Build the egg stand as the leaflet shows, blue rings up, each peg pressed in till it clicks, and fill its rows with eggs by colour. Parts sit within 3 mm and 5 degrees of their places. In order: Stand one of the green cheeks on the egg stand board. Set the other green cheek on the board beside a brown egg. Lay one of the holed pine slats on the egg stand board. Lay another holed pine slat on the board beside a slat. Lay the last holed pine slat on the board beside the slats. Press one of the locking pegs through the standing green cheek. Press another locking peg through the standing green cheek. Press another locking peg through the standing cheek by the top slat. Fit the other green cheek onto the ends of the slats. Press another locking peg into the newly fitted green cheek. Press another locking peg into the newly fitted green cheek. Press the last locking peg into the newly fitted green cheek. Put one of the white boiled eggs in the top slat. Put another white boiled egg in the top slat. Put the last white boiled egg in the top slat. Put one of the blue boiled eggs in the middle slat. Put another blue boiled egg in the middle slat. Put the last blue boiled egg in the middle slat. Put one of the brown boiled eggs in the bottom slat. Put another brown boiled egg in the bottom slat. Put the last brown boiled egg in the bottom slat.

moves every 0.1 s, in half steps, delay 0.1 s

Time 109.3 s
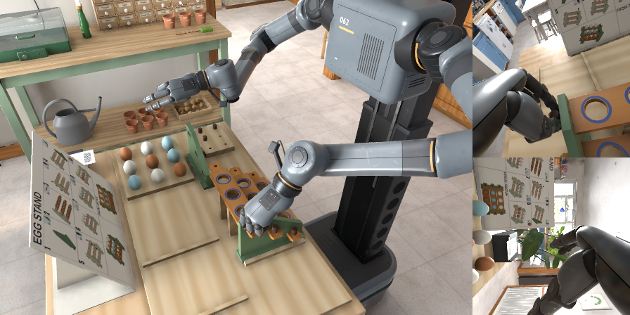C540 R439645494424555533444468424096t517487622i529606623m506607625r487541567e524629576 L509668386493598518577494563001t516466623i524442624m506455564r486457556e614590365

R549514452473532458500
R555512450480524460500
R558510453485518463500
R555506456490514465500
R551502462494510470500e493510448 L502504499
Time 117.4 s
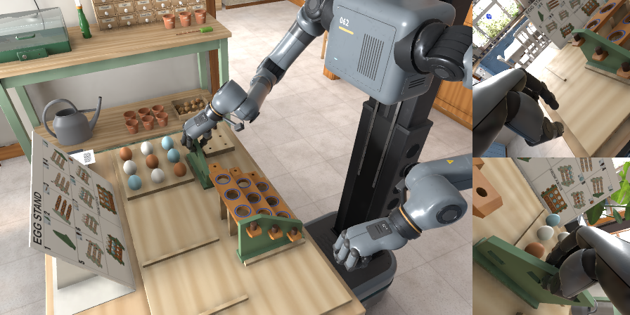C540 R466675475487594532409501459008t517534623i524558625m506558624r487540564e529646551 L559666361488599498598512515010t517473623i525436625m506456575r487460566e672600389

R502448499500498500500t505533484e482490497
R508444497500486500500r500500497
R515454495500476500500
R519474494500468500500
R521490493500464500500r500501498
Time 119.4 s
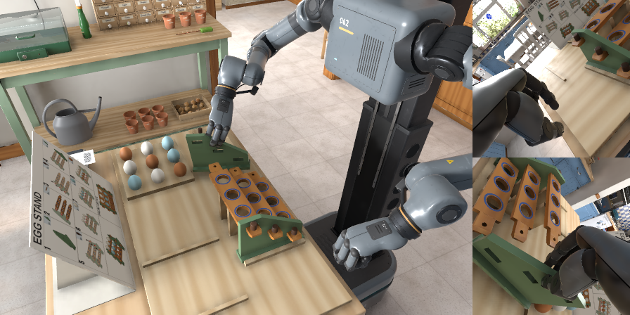C540 R483665468466594501502501400007t516534623i525558625m506558624r487542557e525631575 L559666361488599498598512515010t517473623i525436625m506456575r487460566e672600389

R519498494500464500500
R517500494499464498500
R517504494499466498500
R518516485500472500500
R520532477500480500500
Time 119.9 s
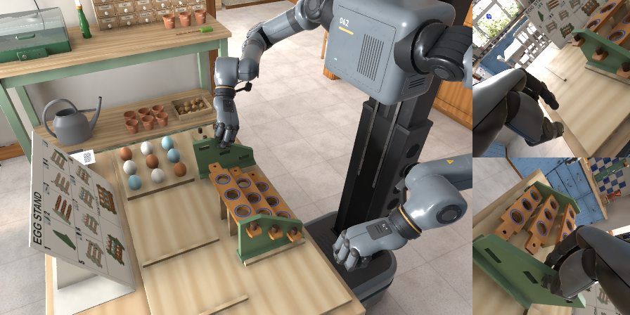C540 R488666466468594489534501406007t516534623i525558625m506558624r487542557e521625577 L559666361488599498598512515010t517473623i525436625m506456575r487460566e672600389

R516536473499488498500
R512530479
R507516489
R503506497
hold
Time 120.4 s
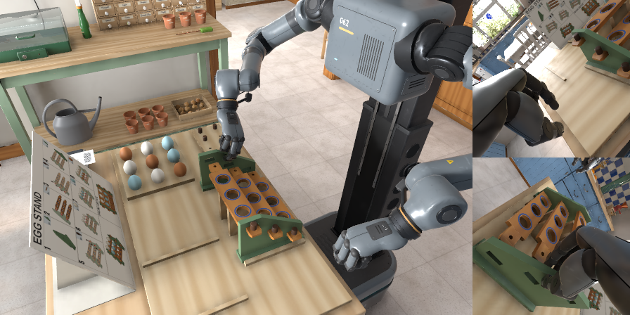C540 R491673461469594487541501409007t516534623i525559625m506558624r487542557e520628573 L560666360488599498598512515010t517473623i525436625m506456575r487460566e672600389

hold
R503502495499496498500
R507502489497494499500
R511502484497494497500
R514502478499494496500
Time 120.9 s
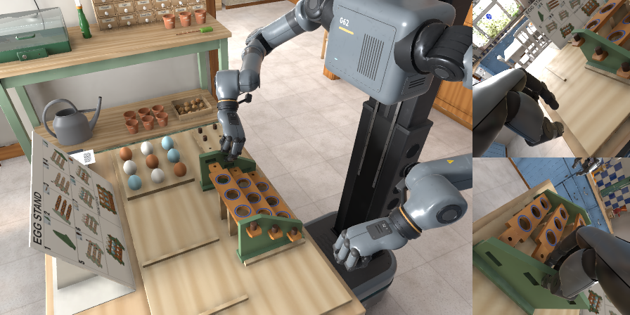C540 R492673460470594485543499410007t516534623i525559625m506558624r487542557e520628572 L560666361488599498598512515010t517473623i525436625m506456575r487460566e672600389

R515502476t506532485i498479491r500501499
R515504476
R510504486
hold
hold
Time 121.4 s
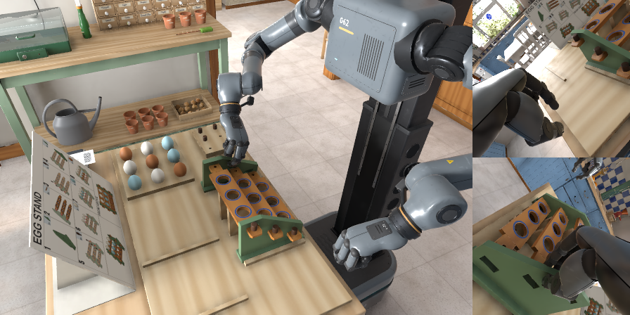C540 R495673455470594484545499411007t516535623i525559625m506560625r486543556e519630568 L559666361488599498598512515010t517473623i525436625m506456575r487460566e672600389

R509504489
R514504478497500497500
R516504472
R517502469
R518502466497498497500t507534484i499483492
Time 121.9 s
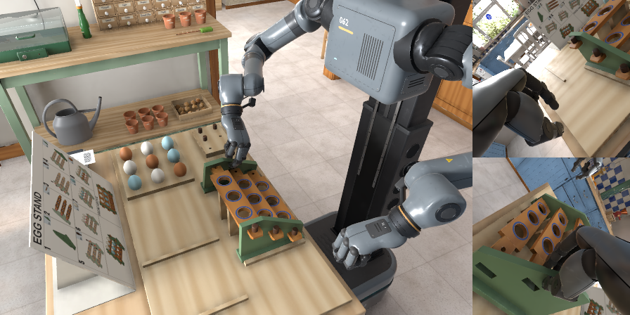C540 R496673453470594484544499410008t514533623i524556625m506558625r486543556e519631566 L559666361488599498598512515010t517473623i525436625m506456575r487460566e672600389

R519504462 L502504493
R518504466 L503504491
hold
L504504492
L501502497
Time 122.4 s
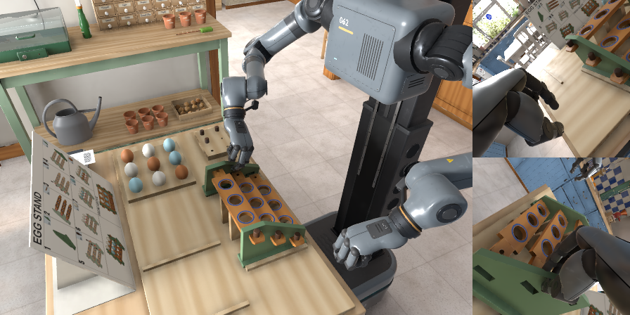C540 R498672448471594484544498410009t514528623i524553623m506555623r486543556e518633563 L560666361488599498598512515010t517473623i525436625m506456575r487460566e672600389

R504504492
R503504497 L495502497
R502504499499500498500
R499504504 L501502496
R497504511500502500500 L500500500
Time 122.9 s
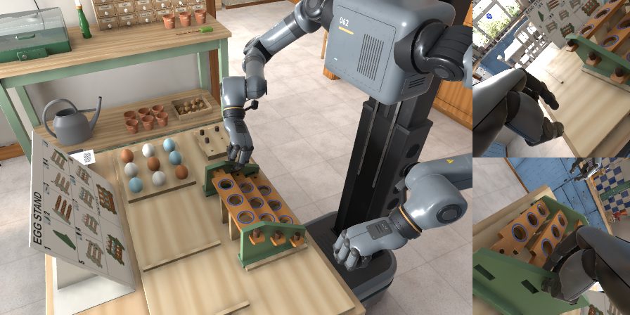C540 R498672449471594484544498410009t514530623i524554624m506556624r486543556e518633563 L560666360488599498598512516010t517473623i525436625m506456575r487460566e672601389

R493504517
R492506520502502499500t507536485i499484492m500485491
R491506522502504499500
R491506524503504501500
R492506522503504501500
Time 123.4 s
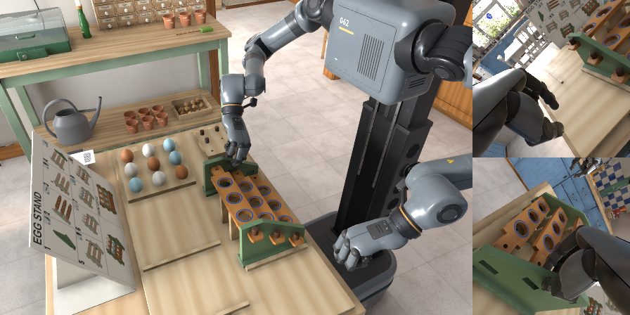C540 R495672453470594485542499409008t514531623i524554623m506556623r486543556e519631567 L560666361488599498598512516010t517473623i525436625m506456575r487460566e672601389

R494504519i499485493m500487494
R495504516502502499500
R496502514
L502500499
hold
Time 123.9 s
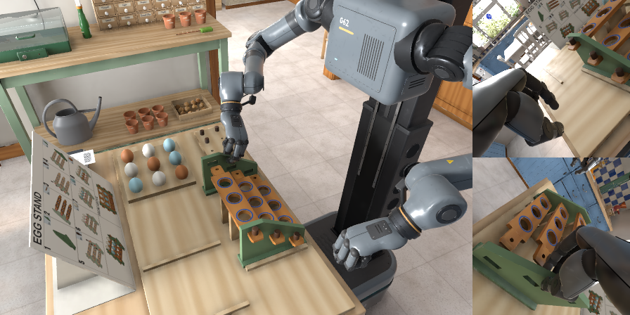C540 R494673458469594486540500408008t515530624i524554623m506555622r486543556e520630570 L559666361488599498598512515010t517473623i525436625m506456575r487460566e672601389

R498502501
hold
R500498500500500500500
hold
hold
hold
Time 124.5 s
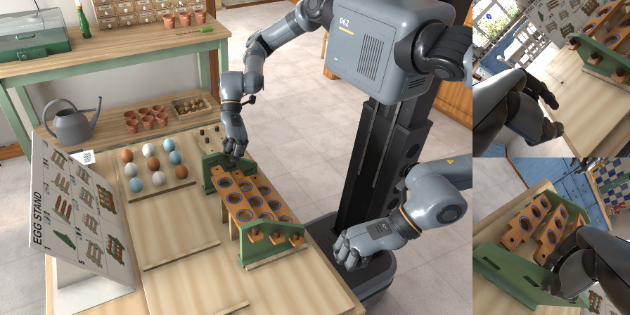C540 R494673458469594486540500408008t515530624i524554623m506555622r486543556e520630571 L560666361488599498598512515010t517473623i525436625m506456575r487460566e672600389

R500500500t504532487i499487495m500490496
Rt502514496i500495498m500496498
Rt500499500i500500499m500500499
Rt500499500i500501500m500501500
Rt500499500i500502500m500502500
R500500500t500499499i500502500m500502500
Rt500497499i500505500m500505500r500500501
Rt502494499i501511501m500510501r500499505
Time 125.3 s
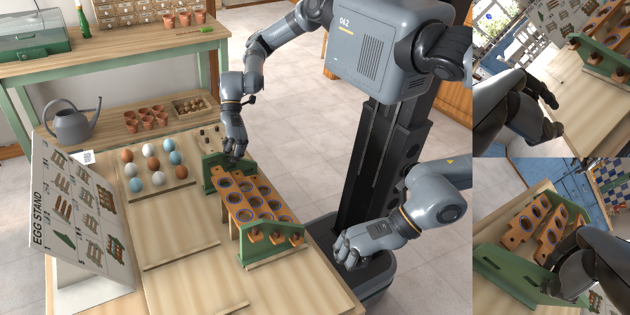C540 R494673458469594486540500408013t514527624i524556623m506557622r486543556e520630571 L559666361488599498598512515010t517473623i525436625m506456575r487460566e672600389

Rm500510502
Rt502499500i501507501r500499505
Rt501502500m500503501r500499505
R498506501i500502501r500499504
R494512502503498501500i500501500r500499504
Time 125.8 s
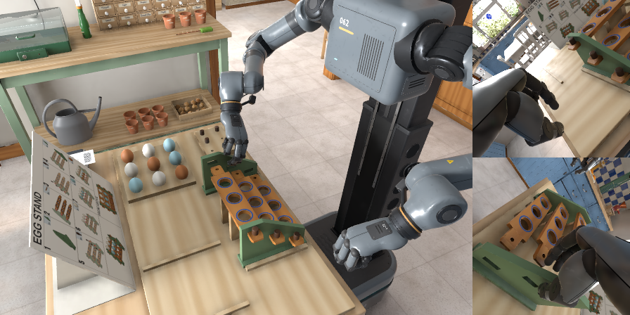C540 R494673458469594486540500408028t516523623i525568624m506568624r487542563e520630571 L560666361488599498598512515010t517473623i525436625m506456575r487460566e672600389

R495512504503496501500i500501500
R494508502
R496506501500498500500m500501500
hold
hold
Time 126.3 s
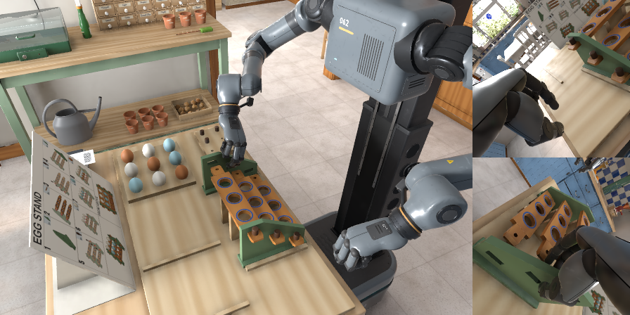C540 R493675458469594487542501409028t517524623i526569625m506569624r487541567e520630570 L560666361488599498598512515010t517473623i525436625m506456575r487460566e672600389

Ri500498500m500499500
Rt500504500i500495500m500496500
hold
Ri500495500m500496500
Rt500503500i500495500m500496500
Ri500495500m500496500
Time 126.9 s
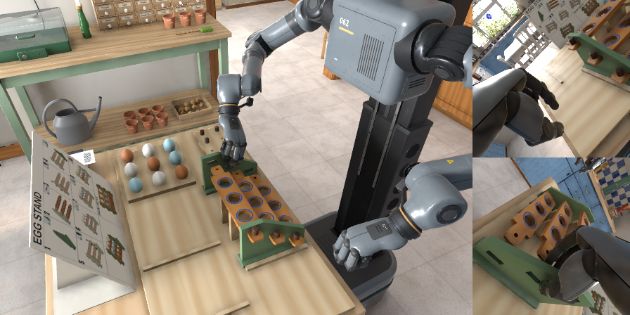C540 R493675458469594487542501409021t517527623i525565625m506566624r487541567e520630570 L560666361488599498598512515010t517473623i525436625m506456575r487460566e672600389

Rt500503500i500495500m500495500
Rt500503500i500495500m500495500
Rt500503500i499495500m500495500
Rt500498500i500499499m500495500
Rt500503499i500497498m500499499
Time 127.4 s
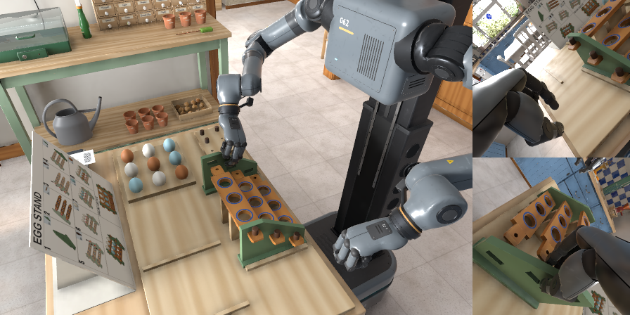C540 R493675458469594487542501409012t517530623i524558625m506559625r487541567e520630570 L560666361488599498598512515010t517473623i525436625m506456575r487460566e672600389

Rt502518494i499491496m500494496r500500498
Rt504531488i499485494m500489493r500500497
Rt505534485i499482493m500485492
Rr500500497
R501498497r500500497
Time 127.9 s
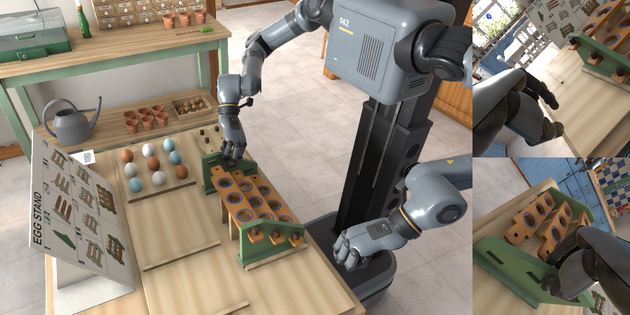C540 R493675458469594487542501409008t517532623i524557624m506557624r487541564e520630570 L559666361488599498598512515010t517473623i525436625m506456575r487460566e672600389

R504494494500502500500
R507494489500504500500i498482492r500500497
R508496485500504500500
R507498489
Rr500501498
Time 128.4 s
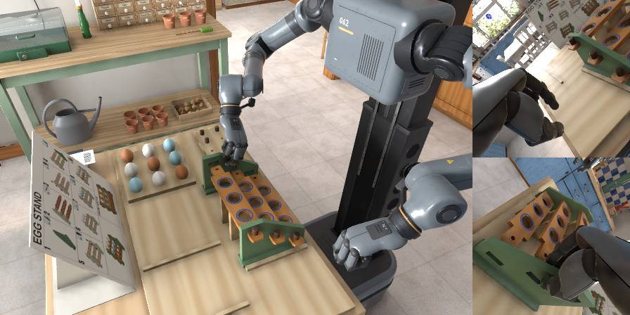C540 R494675457469594487541501409008t517533623i524557625m506557624r487541560e520631569 L559666361488599498598512515010t517473623i525436625m506456575r487460566e672600389

R500496500501500502500
hold
R500498500r500501498
R501500497499500498500
R502500493499500496500
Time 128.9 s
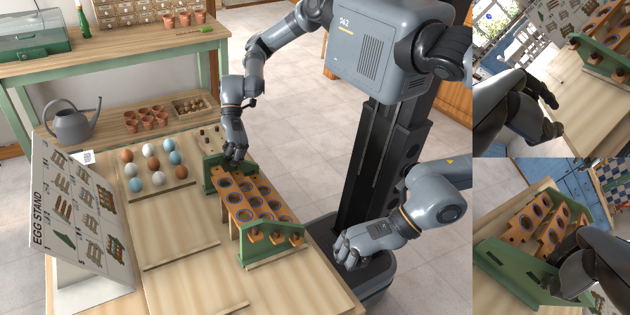C540 R494674456469594488540502408008t517533623i524557625m506557624r487542557e520631568 L559666361488599498598512515010t517473623i525436625m506456575r487460566e672600389

R499498492497498497500
R500498494497498497500
R501498496499498496500
hold
hold
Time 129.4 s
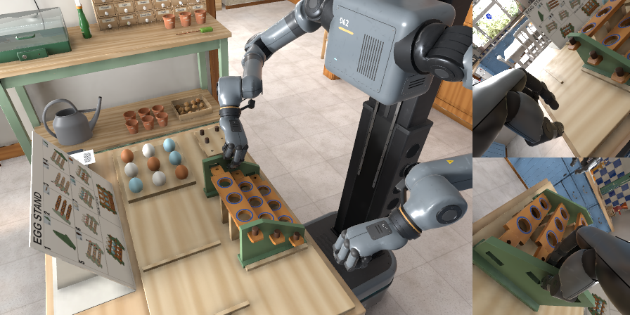C540 R494675454472595486541499409008t517533623i524557625m506557624r486542556e519631567 L559666361488599498598512515010t517473623i525436625m506456575r487460566e672600389

hold
R504500499
R507502496
R508500491
R507500489498500501500
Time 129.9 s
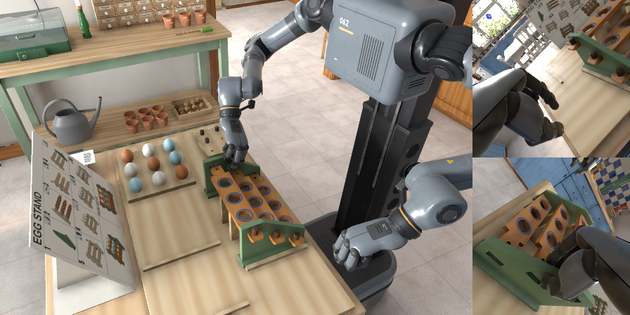C540 R495675453472595486541499409008t517533623i524557625m506557624r486542556e519632566 L559666361488599498598512515010t517473623i525436625m506456575r487460566e672600389

R506500487
R505500490
hold
R501498497
hold
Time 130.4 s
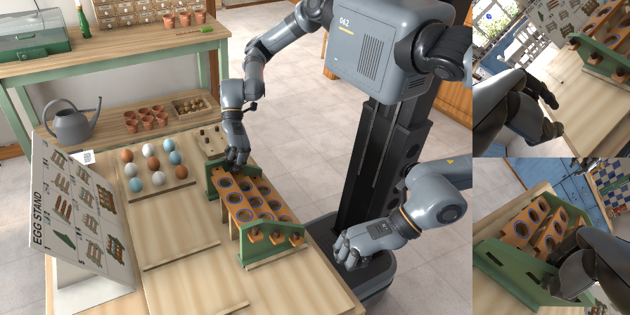C540 R496675451472595485541498409008t517533623i524557625m506557624r486542556e519633564 L560666361488599498598512515010t517473623i525436625m506456575r487460566e672600389

hold
hold
R503498497
R504498492499500498500
R505498490
R505498490497500499500
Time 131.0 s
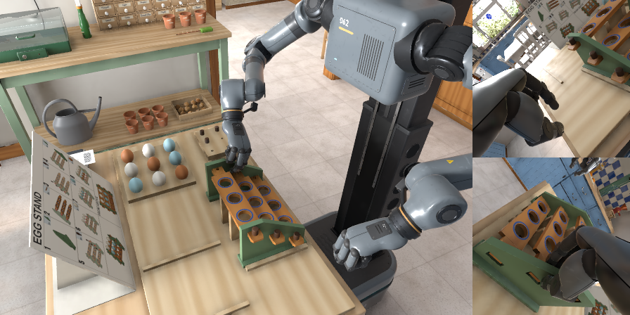C540 R497675450472595485541498409008t517533623i524557625m506557624r486542556e519633564 L559666361488599498598512515010t517473623i525436625m506456575r487460566e672600389

R507498489
R507498489
R505498490
R505498490498498501500
R505498490
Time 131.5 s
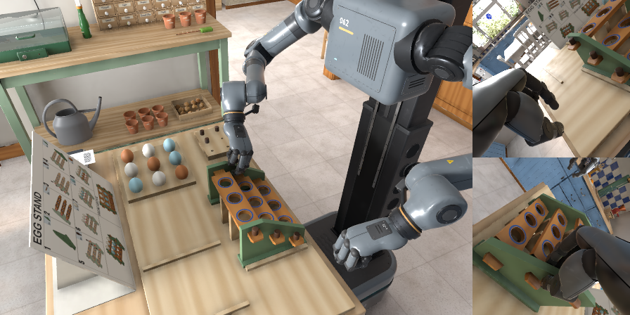C540 R498675447473595484541496409008t517533623i524557625m506557624r486542556e519634561 L559666361488599498598512515010t517473623i525436625m506456575r487460566e672600389

R506498492497500499500
R506498492
R507498489
R507498489
hold
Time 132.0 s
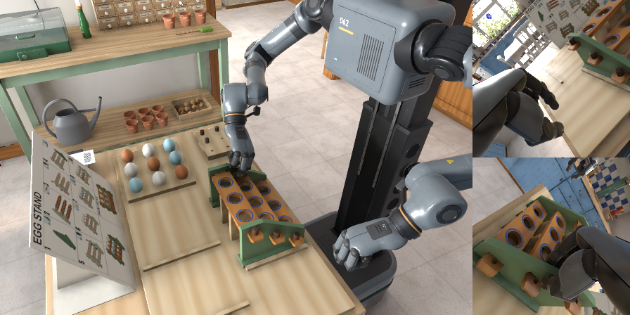C540 R499675444474595483542495409008t517533623i524557625m506557624r486542556e519635559 L559666361488599498598512515010t517473623i525436625m506456575r487460566e672600389

hold
R500498500500500500500
hold
R500500500t503524491i499485494m500488494
Rt501509497i500495498m500496498
Rt500499500i500501500m500501500
Rt500499500i500501500m500501500
Rt500499500i500502500m500502500
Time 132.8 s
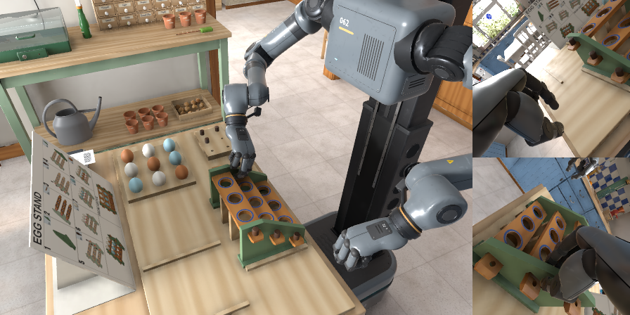C540 R500675443474595483542495409011t516531623i524558625m506558624r486542556e519635559 L560666361488599498598512515010t517473623i525436625m506456575r487460566e672600389

Rt500498500i500502500m500502500
Rt500495500i501507500m500506500r500499502
Rt500491500i501510500m500509500r500499505
Rt500495500r500500506
Rt500499500r500499506
R500500500i500501500r500499505
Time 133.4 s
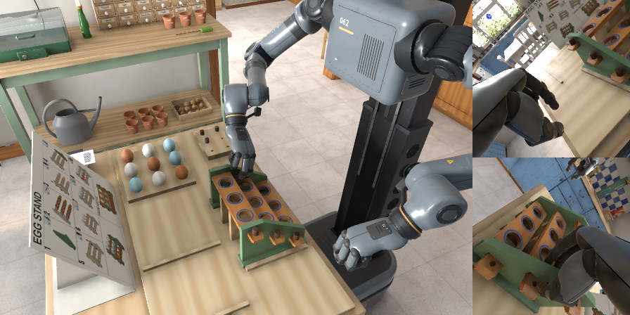C540 R500675443474595483542495409028t516523623i525568625m506567624r487542561e519635559 L560666360488599498598512515010t517473623i525436625m506456575r487460566e672600389

Rt500501501r500499504
hold
hold
hold
R505484503
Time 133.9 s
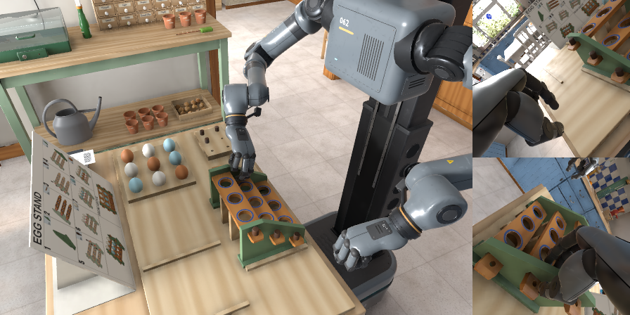C540 R500675443474595483542495409028t516524624i526569625m506569624r487540566e519635559 L560666361488599498598512515010t517473623i525436625m506456575r487460566e672600389

R510466505
R510450511
R510442518
R506444523
R503452527
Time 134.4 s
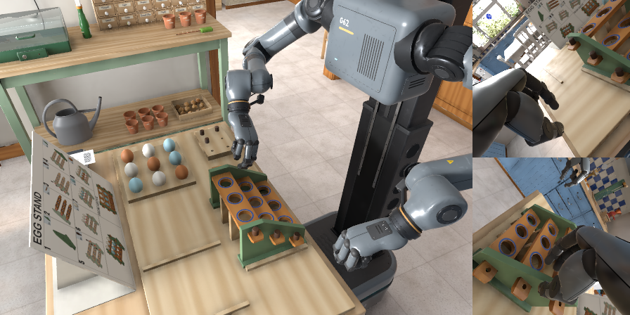C540 R502664446474595483542495409028t516524624i526569625m506569624r487540566e517633561 L560666360488599499598512515010t517473623i525436625m506456575r487460566e672600389

R499462523
R500472519
R501486510
R499496503
hold
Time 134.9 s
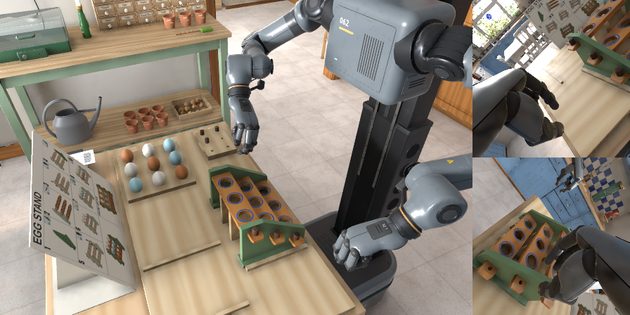C540 R502656451474595483542495409028t516524624i526569625m506569624r487540566e516629566 L560666361488599498598512515010t517473623i525436625m506456575r487460566e672600389

hold
hold
Rt500496501i500505501m500497498
Rt500485501i502517502m500484487
Rt500473500i502525501m500477470
Rt501470498i503529498m500480461
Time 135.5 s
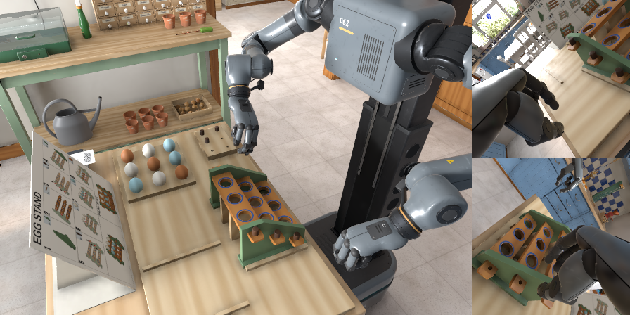C540 R502656451474595483542495409033t516519625i526576626m506563620r487540566e516629566 L560666361488599498598512515010t517473623i525436625m506456575r487460566e672600389

Rt501477497i502520497m500493470
Rm500498481
hold
hold
R497502509499506498500t500502501i500497501
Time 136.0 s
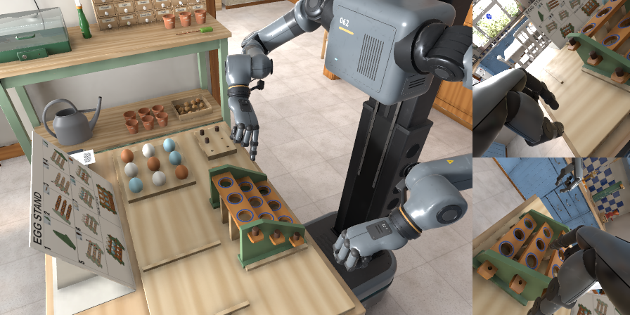C540 R502656451474595483542495409069t517488622i529604624m506544576r487540566e516629566 L560666361488599498598512515010t517473623i525436625m506456575r487460566e672600389

R492506520499514496500t499507502i499492501
R485510530497524492500t500511501i499489500
R481512538499530490500t500513501i499490500
R479512543499534490500t500511499
R477514544497534491500t500510500i500494499
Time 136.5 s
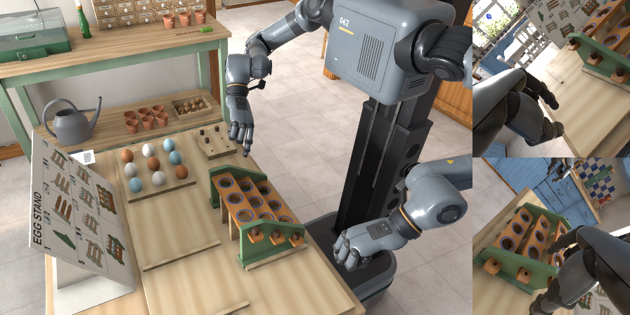C540 R499658457476596486526492404052t517499624i528591626m506543575r487540566e521630571 L560666361488599499598512515010t517473623i525436625m506456575r487460566e672600389

R477514544497534491500t499512500i499491500e542514530
R477514544499536490500t500513500i499490499e543514528
R477514544499536490500t500510500i499489500
R477514544499534490500t500508500i499488500
R477514546499536490500t500507500i499488500
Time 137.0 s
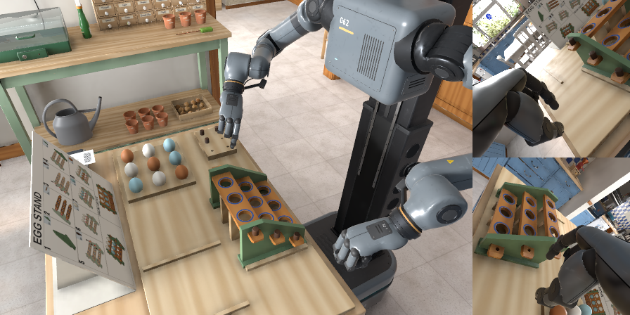C540 R493662469482598491493489401028t517516624i526578625m506543575r487540566e531632580 L560666361488599498598512515010t517473623i525436625m506456575r487460566e672600389

R477514546497536491500t500507500i500494500
R479514543497534491500t500501499i499495499
R479514543499534490500t501512497i499485496m500500498r500500498
R477516544499536490500t500503500i500499500m500501500r500500501
R475516546499536490500t500507499i499495499m500500499r500500499
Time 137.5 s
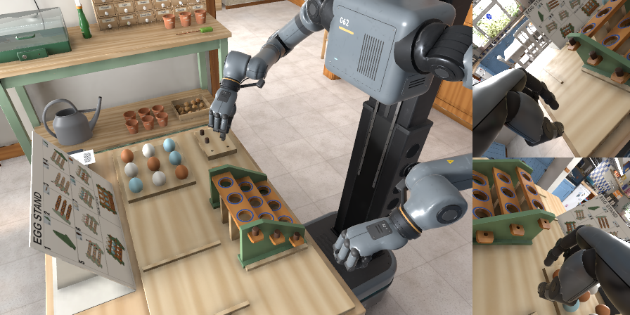C540 R488665480488599493463489408015t517523623i525566625m506543575r487540566e542634585 L560666361488599498598512515010t517473623i525436625m506456575r487460566e672600389

R477514546499536490500t500497501i501507502m500500501r500500501
R477514546497536491500t500497501
R477514544497534491500
R477514544499534490500
R477514546499536490500
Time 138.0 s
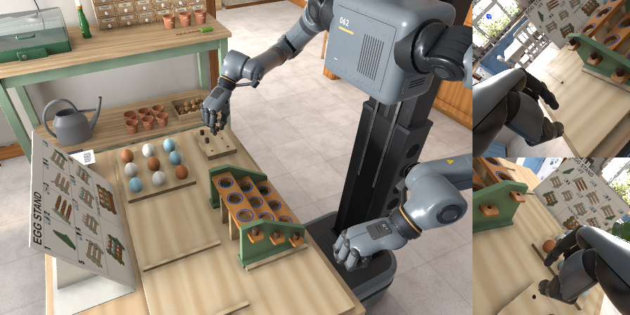C540 R481670493496600493432492427012t517526624i525566625m506544575r487540566e551637586 L560666361488599498598512515010t517473623i525436625m506456575r487460566e672600389

R475514546499536490500
R475516546499534490500
R477514544497534491500
R477514544499536490500
R479514543499534490500
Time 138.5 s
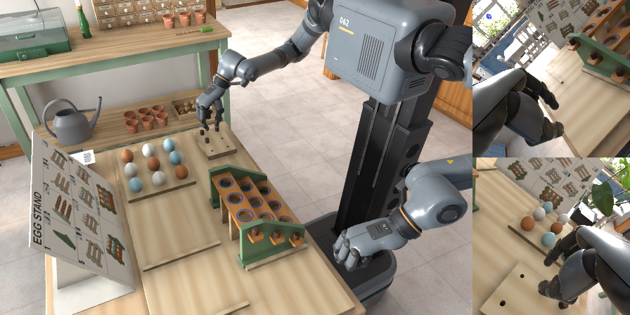C540 R476673504503600491413498451013t517526624i525566625m506544575r487540566e557640585 L560666361488599498598512515010t517473623i525436625m506456575r487460566e672600389

R481514538499528492500
R483518531498524494500
R490526520499516496500
R496530512501510497500
R497520505
